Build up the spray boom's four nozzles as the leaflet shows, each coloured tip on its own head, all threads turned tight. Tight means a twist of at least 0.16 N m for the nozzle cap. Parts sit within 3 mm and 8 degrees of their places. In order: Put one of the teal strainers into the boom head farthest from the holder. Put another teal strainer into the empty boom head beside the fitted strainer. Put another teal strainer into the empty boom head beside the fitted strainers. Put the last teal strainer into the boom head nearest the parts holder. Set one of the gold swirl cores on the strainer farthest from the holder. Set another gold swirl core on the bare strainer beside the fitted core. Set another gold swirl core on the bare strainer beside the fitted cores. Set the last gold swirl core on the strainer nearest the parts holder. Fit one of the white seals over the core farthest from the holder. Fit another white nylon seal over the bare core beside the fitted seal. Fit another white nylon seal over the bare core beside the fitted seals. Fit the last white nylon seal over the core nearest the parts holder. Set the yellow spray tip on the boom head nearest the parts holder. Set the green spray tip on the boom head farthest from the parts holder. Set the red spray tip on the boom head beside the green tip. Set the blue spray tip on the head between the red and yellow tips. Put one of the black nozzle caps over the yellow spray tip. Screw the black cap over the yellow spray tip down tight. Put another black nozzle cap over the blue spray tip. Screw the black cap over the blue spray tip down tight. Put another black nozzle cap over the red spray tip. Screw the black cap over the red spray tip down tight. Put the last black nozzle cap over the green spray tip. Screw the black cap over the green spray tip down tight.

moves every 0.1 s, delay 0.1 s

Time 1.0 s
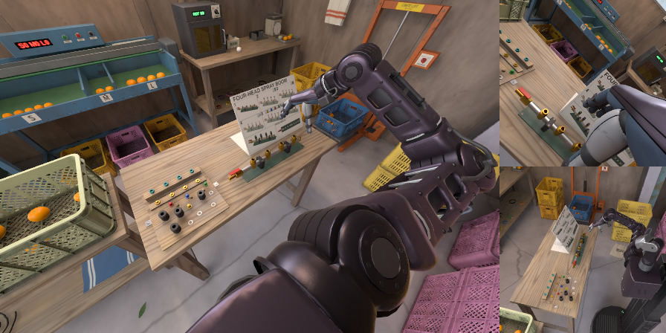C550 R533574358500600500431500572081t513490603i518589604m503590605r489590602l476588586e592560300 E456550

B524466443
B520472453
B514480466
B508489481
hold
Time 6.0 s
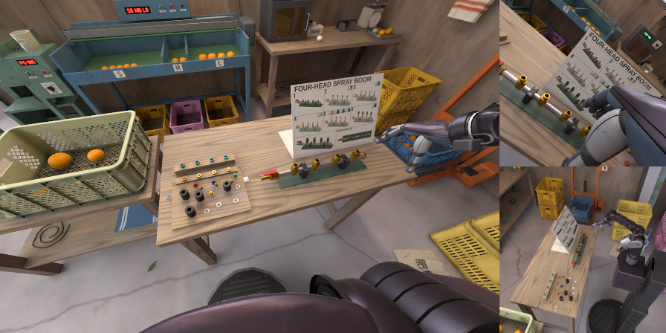C552 R587578326493600500473498596081t513490603i518589604m503590605r489590602l476588586e614563247 E491552

R473507518500492503500e499502520
R472506518501491502500e498499523
R472505517501492501500e498497522
R474504515501492501500e498494520
R476504513500493500500e498491519
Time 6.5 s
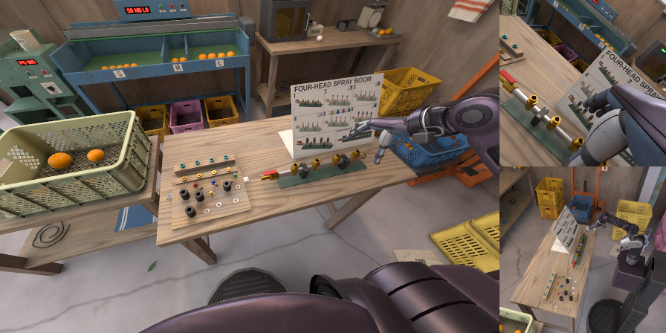C552 R575581334489599500461496592081t513490603i518589604m503590605r489590602l476588586e613563256 E491552

R480503512500494499500e498490517
R484503511501495498500e498490514
R489503509501496497500e499490509
R493503507500498497500e499488508
R498502505500499497500e500487504
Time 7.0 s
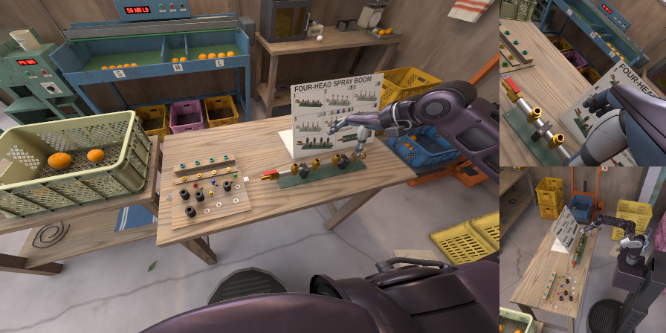C552 R566583340492600499451497587081t513490603i518589604m503590605r489590602l476588586e612556264 E491552

R502502504500500497500e501488502
R504502503501501497500e500487500
R507502503501502497500e501487498
R508503501500502497500
R509502500500503498500
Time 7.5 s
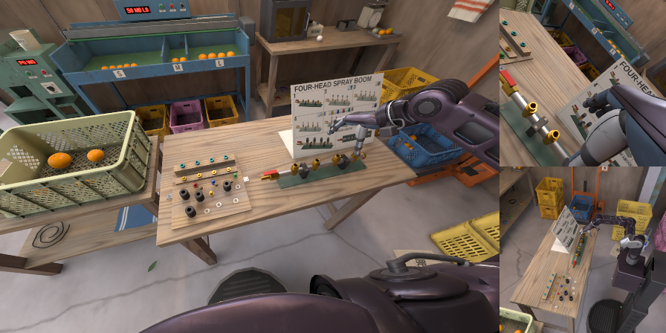C552 R568584342498600500452499588081t513490603i518589604m503590605r489590602l476588586e613547264 E491552

R509502500500503499500e502492494
R509501499500503499500e502506497
R507501500e501505498
R505502499500502499500e501499496
R502501499
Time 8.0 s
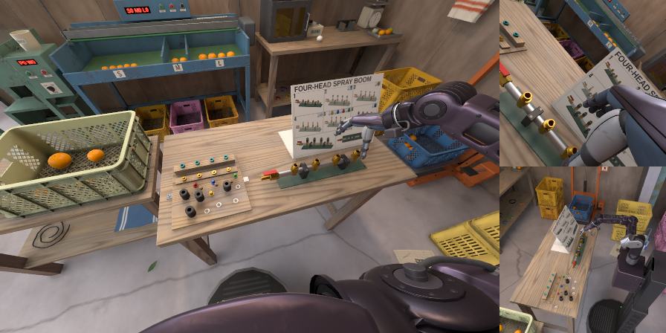C552 R573585342499600500455500589081t513490603i518589604m503590605r489590602l476588586e613545262 E491552

R501500499
hold
hold
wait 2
R498499500
R497499500
